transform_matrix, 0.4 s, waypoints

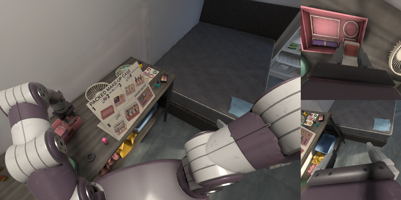R 212 -425 262, 71 -27 -65, -35 -94 0, 94. L 531 375 83, 12 14 -98, 82 -58 1, 43. Base. Head -12 51. Camera 16 -16 789, 61 -13 -78, -22 -98 0
right matrix: 0.605 -0.351 0.714 0.212 -0.224 -0.936 -0.271 -0.425 0.764 0.004 -0.646 0.262; gripper: 0.094
left matrix: 0.563 0.818 0.118 0.531 0.805 -0.575 0.145 0.375 0.186 0.014 -0.982 0.083; gripper: 0.043
base: 0.000 0.000 0.000
head: -0.217 0.899

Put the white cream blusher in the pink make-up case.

right matrix: 0.605 -0.352 0.715 0.212 -0.224 -0.936 -0.271 -0.425 0.764 0.004 -0.645 0.262
left matrix: 0.560 0.821 0.112 0.529 0.807 -0.572 0.147 0.377 0.185 0.008 -0.983 0.081; gripper: 0.033
